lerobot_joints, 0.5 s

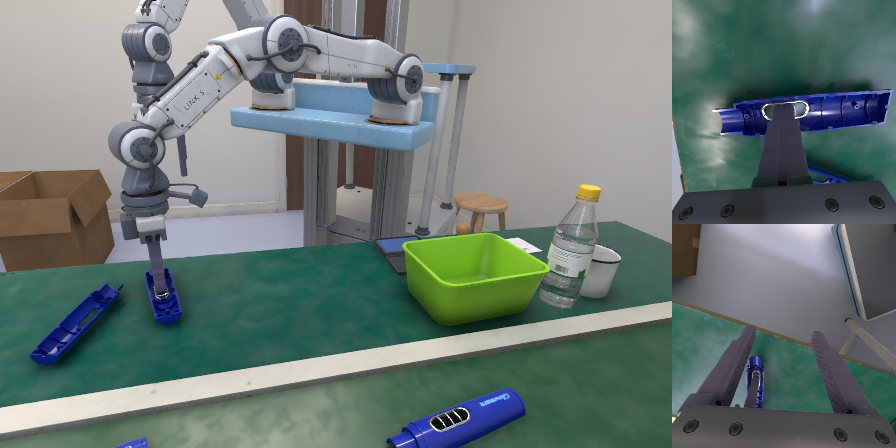R joints -5 31 113 0 36 -55, 678 -150 163, 0 0 -100, -87 50 0, 62. L joints -19 75 53 0 52 -12, 825 -3 18, 0 0 -100, 51 86 0, 0. Torso joints 708. Camera 1181 544 389, -80 -45 -39, -50 87 4
{"right_j1.pos": -5.0, "right_j2.pos": 31.1, "right_j3.pos": 112.9, "right_j4.pos": -0.2, "right_j5.pos": 36.0, "right_j6.pos": -54.8, "right_grip.pos": 78, "left_j1.pos": -19.0, "left_j2.pos": 74.6, "left_j3.pos": 53.3, "left_j4.pos": 0.1, "left_j5.pos": 52.3, "left_j6.pos": -11.9, "left_grip.pos": 0, "t1.pos": 708.0}

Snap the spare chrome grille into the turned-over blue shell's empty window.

{"right_j1.pos": -5.0, "right_j2.pos": 31.0, "right_j3.pos": 112.9, "right_j4.pos": -0.2, "right_j5.pos": 36.1, "right_j6.pos": -54.8, "right_grip.pos": 78, "left_j1.pos": -19.0, "left_j2.pos": 73.0, "left_j3.pos": 54.9, "left_j4.pos": 0.1, "left_j5.pos": 52.1, "left_j6.pos": -11.7, "left_grip.pos": 0, "t1.pos": 707.0}
